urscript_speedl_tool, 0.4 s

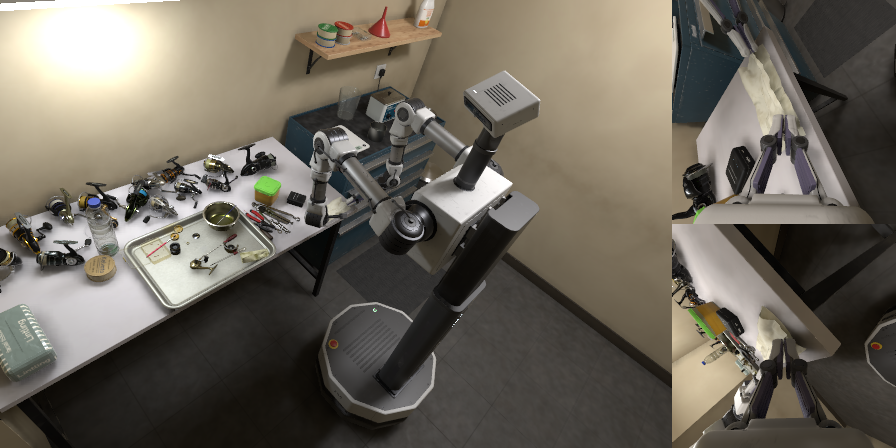R 309 1164 1321, -73 66 -17, 68 70 -22, 2. L 203 1162 1196, 30 66 70, 17 68 -71, 2. Camera 1940, 15 70 70, 98 -21 0

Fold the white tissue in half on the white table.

speedl(in_tool([-0.003, -0.009, 0.002, 0.00, 0.00, 0.01]), a=5) # right
rq_move(210) # right
speedl(in_tool([-0.001, -0.006, -0.001, 0.01, 0.00, 0.01]), a=5) # left
rq_move(211) # left
